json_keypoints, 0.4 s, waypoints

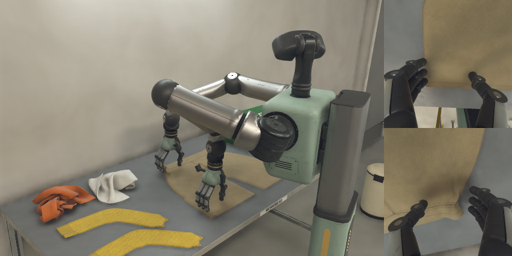R 651 -94 38, 1 3 -100, 44 90 3, 84, tips 0 -51 145, 23 50 147, 0 50 147, -23 50 147. L 330 81 32, 1 2 -100, -29 -96 -2, 84, tips 0 51 145, 23 -50 147, 0 -50 147, -23 -50 147. Base. Camera -264 1267 814, 48 -81 -34, -86 -51 2
{"right": {"points": [650.1, -97.8, 158.0, 628.4, -140.8, 36.4, 674.4, -47.6, 39.7], "thumb": [0.0, -51.5, 145.1], "index": [23.0, 50.1, 146.8], "middle": [0.0, 50.2, 146.6], "ring": [-23.0, 50.1, 146.7]}, "left": {"points": [329.2, 78.2, 152.0, 315.6, 31.0, 30.9, 345.2, 130.2, 33.2], "thumb": [0.0, 51.4, 145.4], "index": [23.0, -49.6, 146.7], "middle": [0.0, -49.8, 146.9], "ring": [-23.0, -50.0, 146.7]}, "base": [0.0, 0.0, 0.000]}

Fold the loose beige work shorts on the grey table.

{"right": {"points": [661.9, -116.5, 152.6, 643.4, -161.2, 30.9, 683.4, -64.5, 34.4], "thumb": [0.0, -52.0, 145.0], "index": [23.0, 50.5, 146.8], "middle": [0.0, 50.6, 146.5], "ring": [-23.0, 50.5, 146.7]}, "left": {"points": [327.2, 71.0, 147.3, 313.1, 22.7, 26.6, 342.8, 122.2, 28.0], "thumb": [0.0, 51.2, 145.3], "index": [23.0, -50.0, 146.7], "middle": [0.0, -49.6, 146.9], "ring": [-23.0, -50.4, 146.7]}}
